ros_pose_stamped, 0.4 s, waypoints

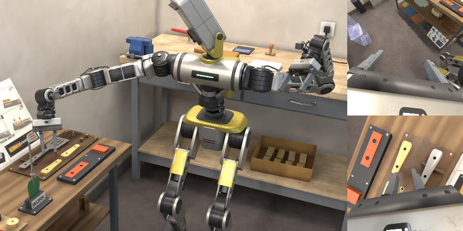R 552 -474 58, 36 27 -89, 60 -80 0, 34. L 192 366 339, 68 -29 -68, -62 -72 -32, 110. Base. Camera 1888 572 960, -85 -34 -41, -38 92 3
right_pose: {position: {x: 0.5519, y: -0.4741, z: 0.0575}, orientation: {x: -0.923, y: -0.306, z: -0.221, w: 0.075}}
right_gripper: {position: 0.0341}
left_pose: {position: {x: 0.1925, y: 0.3656, z: 0.3392}, orientation: {x: -0.835, y: 0.377, z: -0.401, w: 0.010}}
left_gripper: {position: 0.1100}
base: {forward: 0.0000, left: 0.0000, turn_left: 0.000}

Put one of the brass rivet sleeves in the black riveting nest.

right_pose: {position: {x: 0.4993, y: -0.4832, z: 0.0537}, orientation: {x: -0.927, y: -0.297, z: -0.220, w: 0.071}}
base: {forward: -0.0001, left: 0.0000, turn_left: 0.000}
